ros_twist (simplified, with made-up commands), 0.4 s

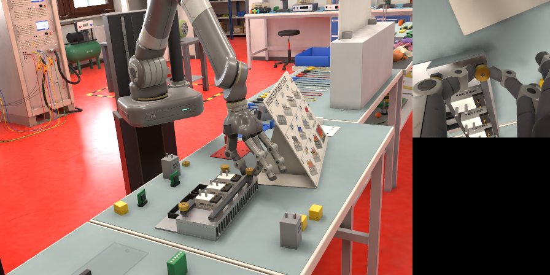R 592 113 77, 15 7 -99, 90 41 16, 18, tips 0 -20 173, 30 95 176, 0 21 177, -30 99 175. Base. Camera 1642 -448 606, -87 36 -34, 41 91 -8

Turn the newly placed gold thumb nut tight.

twist: {linear: {x: 0.001, y: 0.001, z: 0.001}, angular: {x: -0.01, y: 0.01, z: -0.79}}
gripper: {position: 0.004}
thumb: {thumb_x: 0.000, thumb_y: 0.000, thumb_z: 0.000}
index: {index_x: 0.000, index_y: 0.000, index_z: 0.000}
middle: {middle_x: 0.000, middle_y: 0.000, middle_z: 0.000}
ring: {ring_x: 0.000, ring_y: 0.000, ring_z: 0.000}
cmd_vel: {linear: {x: 0.000, y: 0.000}, angular: {z: 0.000}}
